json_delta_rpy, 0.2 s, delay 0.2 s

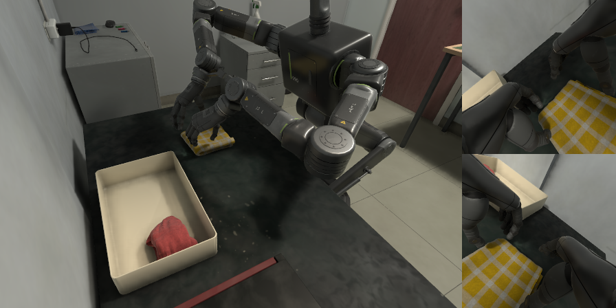R 526 -99 69, 0 18 -98, 97 22 4, 96, tips 15 -11 123, 21 104 125, 4 105 125, -13 106 122, -28 104 103. L 526 11 69, -2 -18 -98, -94 33 -4, 41, tips 15 -19 124, 21 -75 125, 4 -75 125, -12 -75 122, -28 -77 109. Base. Camera 785 715 592, -36 -70 -62, -89 45 1

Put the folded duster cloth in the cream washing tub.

{"right": {"position": {"x": 0.1, "y": -0.2, "z": -4.5}, "rotation": {"roll": 0.0, "pitch": 0.1, "yaw": 0.5}, "grip": 0.72, "thumb": {"thumb_x": -0.8, "thumb_y": 7.6, "thumb_z": 0.0}, "index": {"index_x": -0.1, "index_y": -7.5, "index_z": 0.2}, "middle": {"middle_x": 0.0, "middle_y": -7.3, "middle_z": 0.0}, "ring": {"ring_x": 0.1, "ring_y": -6.7, "ring_z": 0.1}, "little": {"little_x": 0.1, "little_y": -2.7, "little_z": 1.4}}, "left": {"position": {"x": 0.1, "y": -0.2, "z": -4.5}, "rotation": {"roll": 0.0, "pitch": 0.1, "yaw": 0.4}}}
